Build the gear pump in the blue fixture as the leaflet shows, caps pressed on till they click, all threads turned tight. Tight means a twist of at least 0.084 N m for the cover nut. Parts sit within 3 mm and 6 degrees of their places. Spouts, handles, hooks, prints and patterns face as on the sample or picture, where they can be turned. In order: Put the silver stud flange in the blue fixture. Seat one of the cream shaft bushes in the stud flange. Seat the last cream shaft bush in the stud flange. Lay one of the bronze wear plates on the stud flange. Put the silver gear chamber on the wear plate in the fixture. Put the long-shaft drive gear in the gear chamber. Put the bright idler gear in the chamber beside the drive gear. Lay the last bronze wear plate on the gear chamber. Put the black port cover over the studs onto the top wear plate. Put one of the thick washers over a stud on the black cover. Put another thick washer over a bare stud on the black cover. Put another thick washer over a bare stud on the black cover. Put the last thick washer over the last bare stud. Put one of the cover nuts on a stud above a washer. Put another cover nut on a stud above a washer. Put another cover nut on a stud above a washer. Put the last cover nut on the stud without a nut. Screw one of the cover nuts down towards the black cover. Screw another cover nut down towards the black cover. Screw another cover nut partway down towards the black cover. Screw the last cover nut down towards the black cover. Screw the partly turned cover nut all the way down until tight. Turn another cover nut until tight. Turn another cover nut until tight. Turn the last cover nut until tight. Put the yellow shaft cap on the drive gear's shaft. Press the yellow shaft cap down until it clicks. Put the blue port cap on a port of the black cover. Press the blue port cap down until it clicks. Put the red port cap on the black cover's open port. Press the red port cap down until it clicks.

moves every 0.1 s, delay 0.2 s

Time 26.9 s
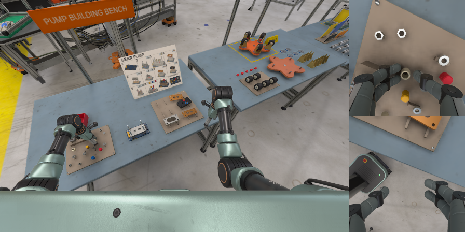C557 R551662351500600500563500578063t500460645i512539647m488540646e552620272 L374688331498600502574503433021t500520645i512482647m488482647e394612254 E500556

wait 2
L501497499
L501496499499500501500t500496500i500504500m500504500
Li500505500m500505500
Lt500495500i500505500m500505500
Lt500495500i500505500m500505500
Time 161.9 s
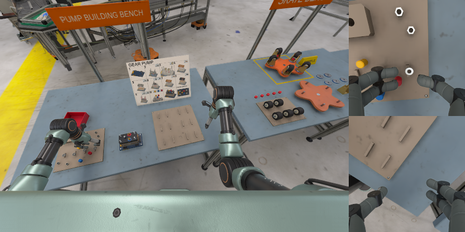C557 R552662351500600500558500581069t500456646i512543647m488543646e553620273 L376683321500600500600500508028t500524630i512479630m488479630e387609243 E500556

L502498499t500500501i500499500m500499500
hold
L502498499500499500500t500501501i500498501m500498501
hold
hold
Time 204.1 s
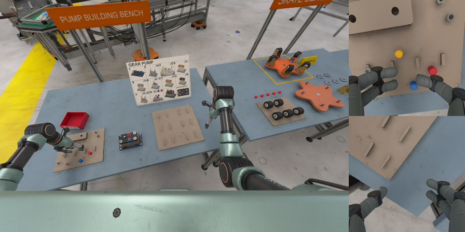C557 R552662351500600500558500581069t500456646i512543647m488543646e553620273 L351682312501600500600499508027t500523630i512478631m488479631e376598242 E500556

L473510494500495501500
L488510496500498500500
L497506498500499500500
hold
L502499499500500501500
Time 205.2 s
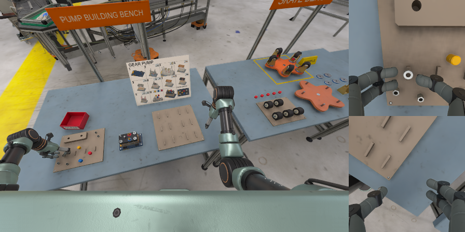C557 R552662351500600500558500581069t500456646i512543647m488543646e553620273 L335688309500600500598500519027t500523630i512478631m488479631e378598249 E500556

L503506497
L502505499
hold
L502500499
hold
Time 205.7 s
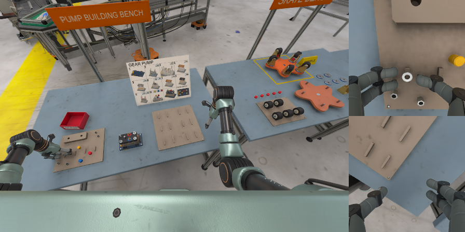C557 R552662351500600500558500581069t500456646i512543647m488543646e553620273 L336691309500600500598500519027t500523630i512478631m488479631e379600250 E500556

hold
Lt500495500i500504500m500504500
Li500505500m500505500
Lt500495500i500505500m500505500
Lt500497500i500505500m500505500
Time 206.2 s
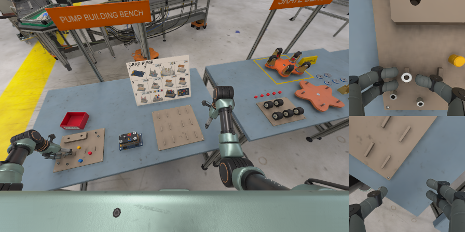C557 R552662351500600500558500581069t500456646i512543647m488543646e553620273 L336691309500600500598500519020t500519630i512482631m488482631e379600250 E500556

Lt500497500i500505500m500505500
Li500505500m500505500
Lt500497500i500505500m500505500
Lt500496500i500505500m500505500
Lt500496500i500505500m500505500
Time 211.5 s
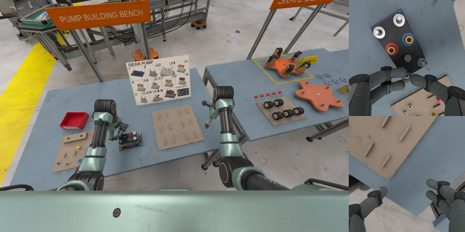C557 R551662351500600500558500581069t500456646i512543647m488543646e553620272 L418671333493599487468486406007t500514630i512491631m488490631e424623262 E500556

L501500499496500502500
L500500499497500502500
L500503498
L500505499
L500505499
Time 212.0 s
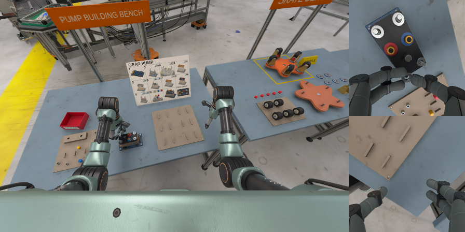C557 R551662351500600500558500581069t500456646i512543647m488543646e553620272 L418672333490597480469478408007t500514630i512491631m488490631e426622265 E500556

L500505499t500496498i500502498
L500505499
L501505499
L500503499t500498498i500501499m500502499
L500501499t500500499i500500501m500500501
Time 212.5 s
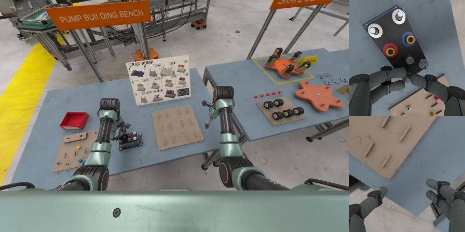C557 R551662351500600500558500581069t500456646i512543647m488543646e553620272 L418675333490597480469478408007t500515630i512491631m488490631e427622265 E500556

Lt500501500i500498501m500498500
Lt500503500i500496501m500497500
Lt500504500i500495501m500496500
Lt500505500i500490501m500493500
Lt500502500i500490501m500495500
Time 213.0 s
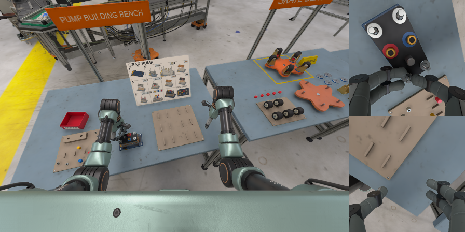C557 R551662351500600500558500581069t500456646i512543647m488543646e553620273 L418676333490597480469478408011t500517630i512490630m488488631e427622265 E500556

Lt500500499i500490500
Li500492501
hold
Lt500499500m500500499
L500499499i500496502
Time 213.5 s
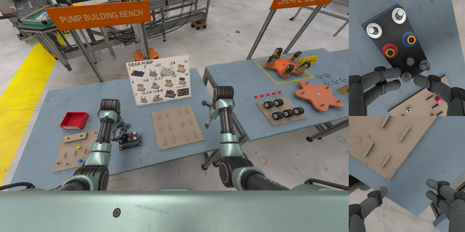C557 R551662351500600500558500581069t500456646i512543647m488543646e553620273 L418676333490597480469478408019t500519629i512482629m488483631e427622265 E500556

Li500497503
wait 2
Li500499502
Li500499502
L500501499
L500502499i500499502
L500503498i500499502
Li500499502
Li500499503
L500502498499500500500
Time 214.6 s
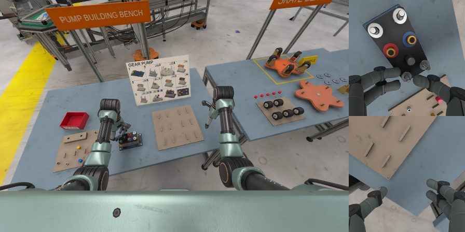C557 R551662351500600500558500581069t500456646i512543647m488543646e552620273 L418675333490598480469478408018t500518629i512483630m488483630e426622265 E500556

hold
hold
L500496497
L499490497t500501500i500496503
L497483498502501499500i500496502
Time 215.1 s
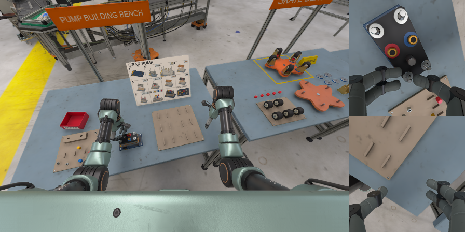C557 R551662351500600500558500581069t500456646i512543647m488543646e552620273 L418675333491598480469478408017t500518629i512484630m488483630e426622265 E500556

L495479499505501498500i500500499
L494486499510502495500i500501498
L492494499513504493500
L479500500512510493500
L465504503508517495500
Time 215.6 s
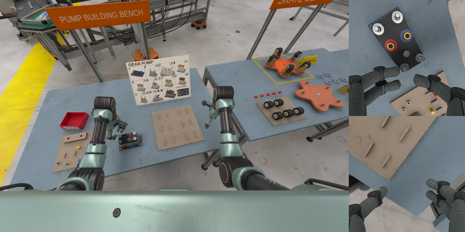C557 R551662351500600500558500581069t500456646i512543647m488543646e552620272 L416669333495599489466488407020t500519629i512482632m488483630e419623259 E500556

L452514507504521497500
L446523509501522499500
L444527509501522500500
L445529508501523500500
L452526506501521500500
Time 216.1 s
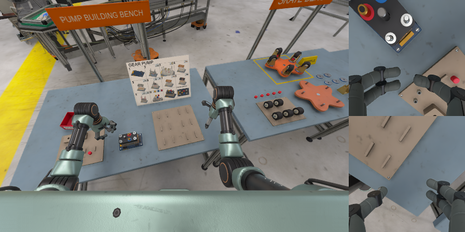C557 R552662351500600500558500581069t500456646i512543647m488543646e553620273 L393677337500600499435500424019t500519629i512482631m488483630e402616258 E500556

L460522505500518501500
L474517503500512501500
L488513501501506501500
L498507499
hold
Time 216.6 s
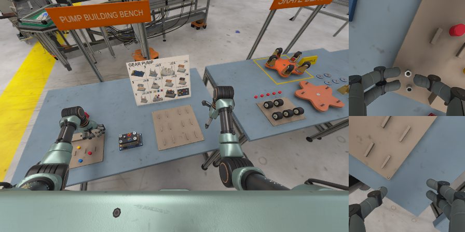C557 R552662351500600500558500581069t500456646i512543647m488543646e553620272 L375688340501600499418500443019t500519629i512482631m488483630e399611266 E500556

hold
L501499499500500500500
hold
hold
L501500499500497500500
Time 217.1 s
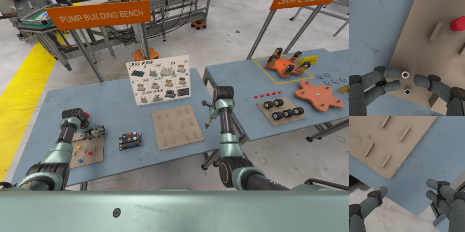C557 R552662351500600500558500581069t500456646i512543647m488543646e553620273 L375689340500600500417500444019t500519629i512482631m488483630e399611266 E500556

L501501498500494500500
L502503498500493500500
L502504498500493501500
L501505499
L501505499
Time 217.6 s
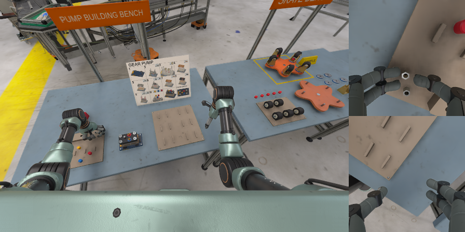C557 R552662351500600500558500581069t500456646i512543647m488543646e553620272 L375691340500600500422500438019t500519629i512482631m488483630e400612266 E500556

hold
hold
hold
Lt500495500i500505500m500505500
hold
Li500505500
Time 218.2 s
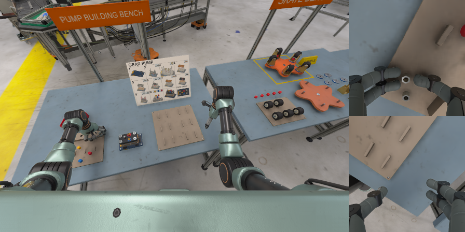C557 R552662351500600500558500581069t500456646i512543647m488543646e553620272 L375693340500600500423500436018t500518629i512483631m488484630e400612267 E500556

Lt500497500i500505500m500505500
L500500499t500497500i500505500m500505500
Lt500497500i500505500m500505500
Lt500496500i500505500m500505500
L501499499t500501500i500502500m500500501
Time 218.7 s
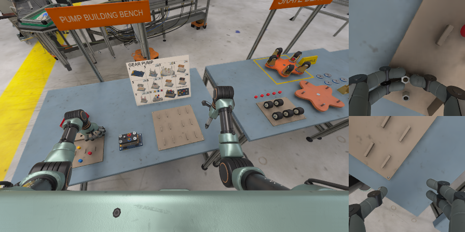C557 R552662351500600500558500581069t500456646i512543647m488543646e553620273 L375693340500600500423500436004t500512629i512491630m488491630e400612267 E500556

Lt500499499i500500499m500500499
Lt500497497i500501498m500502498
hold
Li500503499m500503499
Lt500497499
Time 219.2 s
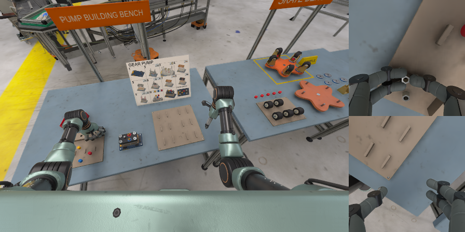C557 R552662351500600500558500581069t500456646i512543647m488543646e553620272 L375693340500600500423500436002t500511628i512492630m488492630e400612267 E500556

hold
hold
L500495499
L501491499
L501487499
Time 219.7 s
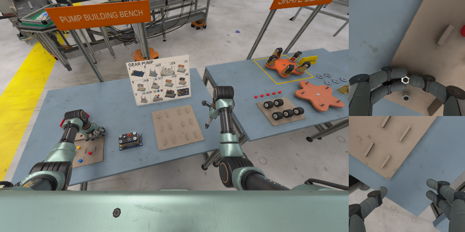C557 R552662351500600500558500581069t500456646i512543647m488543646e553620272 L375692340500600500423500436002t500511628i512492630m488492630e400612267 E500556

L502486498
L505485498500499499500
L509484498
L519482496501498499500
L529479494501498499500
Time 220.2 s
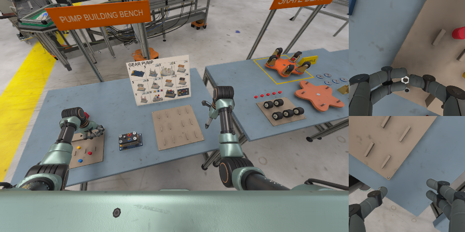C557 R552662351500600500558500581069t500456646i512543647m488543646e553620272 L378685339500600500424500435002t500511629i512492630m488492630e398612264 E500556

L541474492502497498500
L549470491502496497500
L554469490502495497500
L555470490502495497500
L558479490502495498500
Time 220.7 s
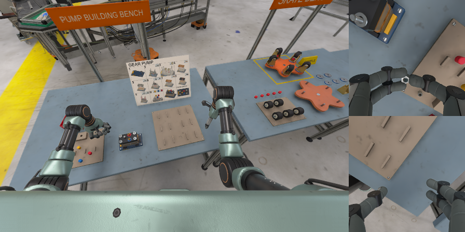C557 R552662351500600500558500581069t500456646i512543647m488543646e553620273 L400671336504600504429505430002t500511629i512492630m488492630e401617254 E500556

L560489489501495499500
L563496489500495499500
L560498490500495500500
L555500491499495500500
L545502492499496500500
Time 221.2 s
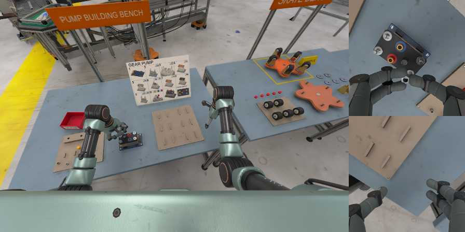C557 R552662351500600500558500581069t500456646i512543647m488543646e553620273 L427667331505600506435507425002t500511629i512492630m488492630e422626250 E500556

L527506495
L511511497
L501509498
hold
hold
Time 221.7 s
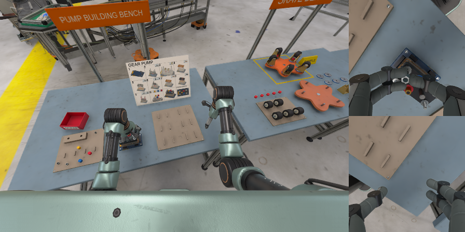C557 R551662351500600500558500581069t500456646i512543647m488543646e553620273 L440671329504600505437507422002t500511629i512492630m488492630e437628248 E500556

hold
hold
L500500499501500499500t500498500i500503498m500504498
L499502499502500499500
L499503499502500499500
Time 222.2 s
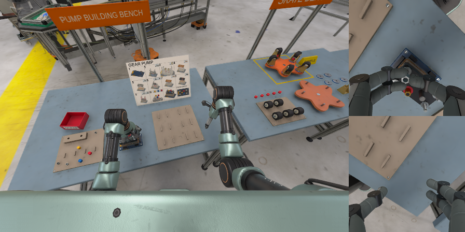C557 R551662351500600500558500581069t500456646i512543647m488543646e552620273 L440671329505600505437507422002t500511629i512492630m488492630e437628248 E500556

L500503499502500499500
L500504499
L500504499
L500505499
L500504499i500502499m500502499
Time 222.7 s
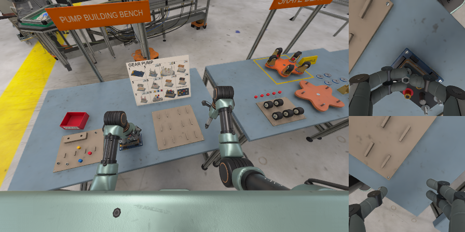C557 R551662351500600500558500581069t500456646i512543647m488543646e552620273 L440673329506600508438510423002t500512629i512492630m488493630e436628246 E500556

Lt500499500i500501500m500501500
Lt500501500i500499500m500499500
Lt500503500i500498500m500498500
Lt500504500i500496500m500496500
Lt500505500i500496500m500496500
Lt500502500i500496500m500496500
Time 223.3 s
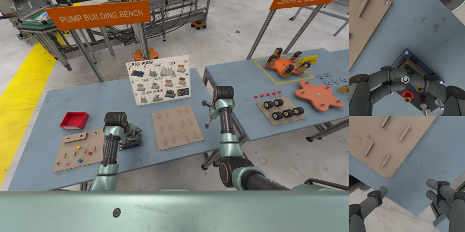C557 R551662351500600500558500581069t500456646i512543647m488543646e552620273 L440674329506600508437510423005t500513630i512491630m488491630e436628246 E500556

hold
Li500498500m500497500
Li500498500
hold
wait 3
L500500499
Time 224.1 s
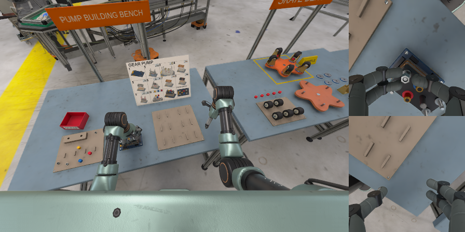C557 R551662351500600500558500581069t500456646i512543647m488543646e553620273 L440674329506600508437510423014t500516630i512485630m488485630e436628246 E500556

hold
L499500499
hold
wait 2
L500493499
L500486499500500501500t500503500i500497500m500497500
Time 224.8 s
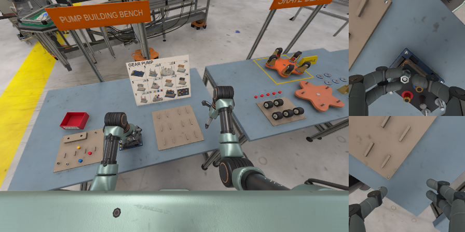C557 R551662351500600500558500581069t500456646i512543647m488543646e553620273 L439675329506600508437510423014t500516630i512485630m488485630e436628246 E500556

L497483500498500502500
L493485502496500503500t500502500
L480490506495501504500
L466496508495502504500
L450499511497503502500
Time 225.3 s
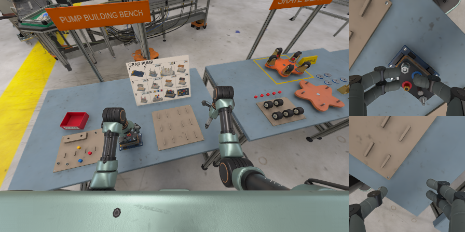C557 R551662351500600500558500581069t500456646i512543647m488543646e552620273 L436668330502600503437504423019t500519629i512482630m488483631e433627251 E500556

L440500513499503501500
L435504514500503500500
L435509514500503500500
L440516514500503500500
L441522514500503500500
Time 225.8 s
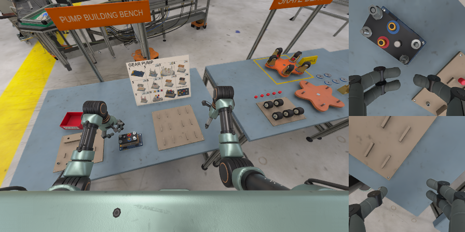C557 R552662351500600500558500581069t500456646i512543647m488543646e553620273 L404671338501600500432500426019t500519629i512482630m488483631e409620258 E500556

L441525514501503500500
L443524513501503501500
L447523511501503501500
L456521510501503501500
L471517506
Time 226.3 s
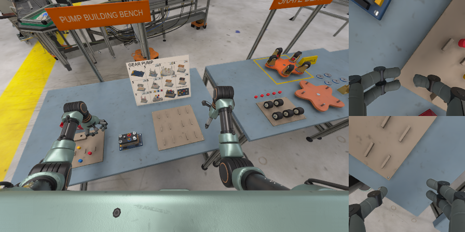C557 R552662351500600500558500581069t500456646i512543647m488543646e553620272 L374684345501600500429501430019t500519629i512482630m488483631e399610269 E500556

L488513502500501501500
L498507499
L501502499
hold
hold
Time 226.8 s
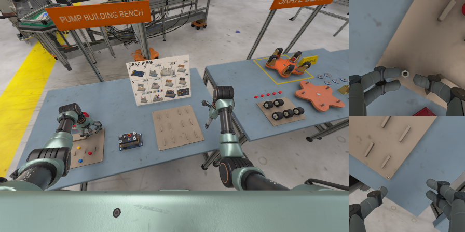C557 R552662351500600500558500581069t500456646i512543647m488543646e553620272 L369689346501600500428500431019t500519629i512482630m488483631e399606277 E500556

hold
hold
L502498499
hold
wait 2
L502501498
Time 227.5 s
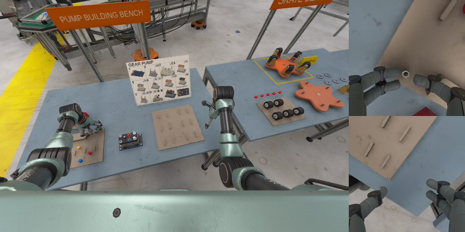C557 R552662351500600500558500581069t500456646i512543647m488543646e553620272 L369689346500600500428500431019t500519629i512482630m488483631e400606277 E500556

L502505498
L502507498
L502506498
L502504498
hold
hold
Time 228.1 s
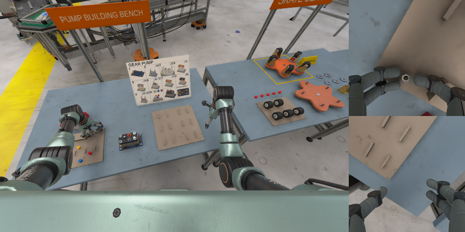C557 R552662351500600500558500581069t500456646i512543647m488543646e553620272 L369693346500600500428500431019t500519629i512482630m488483631e401606278 E500556

Lt500495500i500504500m500504500
Lt500494500i500505500m500505500
L501499499
Lt500496500i500505500m500505500
Li500505500m500505500
Lt500497500i500505500m500505500
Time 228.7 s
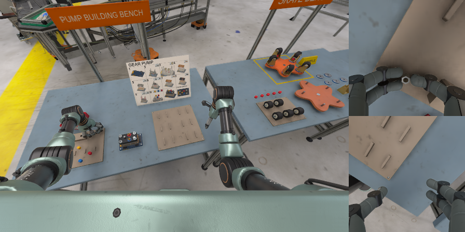C557 R552662351500600500558500581069t500456646i512543647m488543646e553620272 L369693346500600500428500431008t500513629i512487630m488488630e401606278 E500556

Lt500497500i500505500m500505500
Lt500502500i500505500m500505500
Lt500501500i500501500m500501500
Lt500498499i500501499m500501499
Lt500495497i500501498m500501498
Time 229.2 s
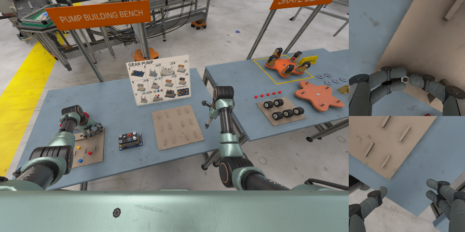C557 R552662351500600500558500581069t500456646i512543647m488543646e553620272 L369692346500600500428500431003t500513630i512493631m488492631e401606278 E500556

hold
Lt500496498i500502499m500503499
hold
Lm500503499
hold
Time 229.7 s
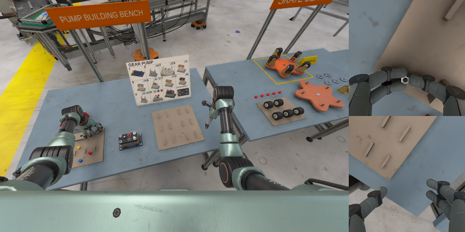C557 R552662351500600500558500581069t500456646i512543647m488543646e553620272 L369693346500600500428500431002t500511629i512492630m488492630e401606278 E500556

hold
L501495499
L501490499
L501487499
L503486498
